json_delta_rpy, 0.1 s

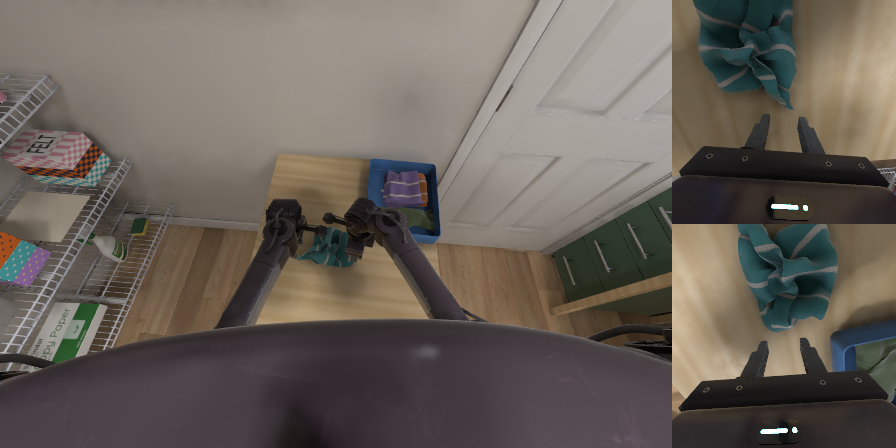R 447 -78 832, 0 0 -100, 95 -30 0, 45. L 464 105 827, 0 0 -100, -95 31 0, 40. Base. Camera 121 -3 1589, 49 -2 -87, -4 -100 0

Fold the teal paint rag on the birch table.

{"right": {"position": {"x": 0.5, "y": 0.5, "z": -0.3}, "rotation": {"roll": 0.0, "pitch": 0.0, "yaw": 0.3}, "grip": 0.34}, "left": {"position": {"x": -0.6, "y": -0.5, "z": -0.3}, "rotation": {"roll": 0.0, "pitch": 0.0, "yaw": 1.2}}}
